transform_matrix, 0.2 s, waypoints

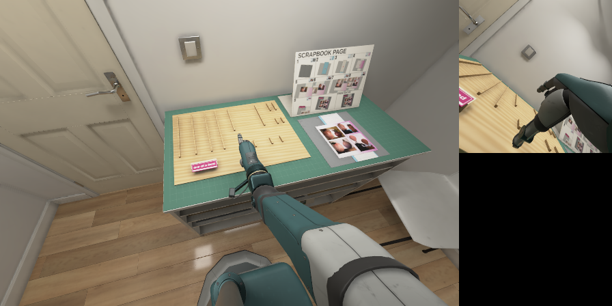R 77 574 96, 4 67 -74, 4 74 67, 72, tips 15 -12 123, 15 105 124, 6 44 74. Base. Head 77 55. Camera -45 244 576, 13 56 -82, 98 -22 0
matrix: -0.998 0.039 0.041 0.077 0.057 0.740 0.670 0.574 -0.004 0.672 -0.741 0.096; gripper: 0.072; thumb: 0.015 -0.012 0.123; index: 0.015 0.105 0.124; middle: 0.006 0.044 0.074
base: 0.000 0.000 0.000
head: 1.349 0.959

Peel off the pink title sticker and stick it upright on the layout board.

matrix: -0.998 0.039 0.040 0.078 0.056 0.740 0.670 0.574 -0.003 0.672 -0.741 0.096; index: 0.015 0.106 0.124; middle: 0.006 0.043 0.075
base: -0.053 0.000 0.011
